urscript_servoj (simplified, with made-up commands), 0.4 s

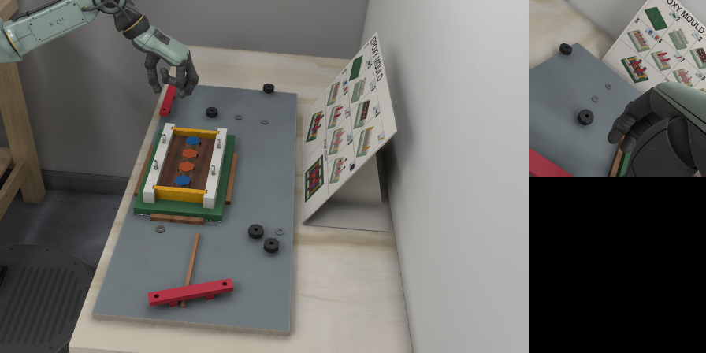R joints -18 -8 120 -14 -77 20, 500 105 123, 0 -1 -100, 100 -6 0, 42, tips 19 23 149, 31 85 150, 8 84 150, -13 48 79. Torso joints 816. Base. Camera 681 -1146 892, 4 77 -64, 100 0 7
servoj([-0.3137, -0.1392, 2.0896, -0.2379, -1.3496, 0.3503])
rq_move(161)
set_thumb([0.019, 0.023, 0.149])
set_index([0.031, 0.085, 0.150])
set_middle([0.008, 0.084, 0.150])
set_ring([-0.013, 0.048, 0.079])
set_torso([0.816])
set_base([0.000, 0.000, 0.0000])

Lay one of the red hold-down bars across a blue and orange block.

servoj([-0.5559, -0.1029, 2.0061, -0.3595, -1.3695, 0.5819])
rq_move(177)
set_thumb([0.019, 0.030, 0.149])
set_index([0.031, 0.081, 0.150])
set_middle([0.008, 0.081, 0.150])
